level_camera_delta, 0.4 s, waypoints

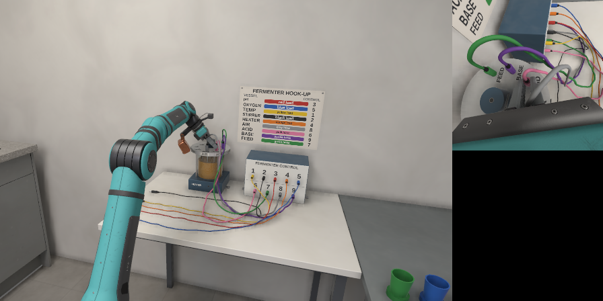R -39 408 1383, 66 75 8, 13 -1 -99, 12. Camera 652, 1 30 95, 100 -4 0

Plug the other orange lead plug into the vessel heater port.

R497497500501500500513
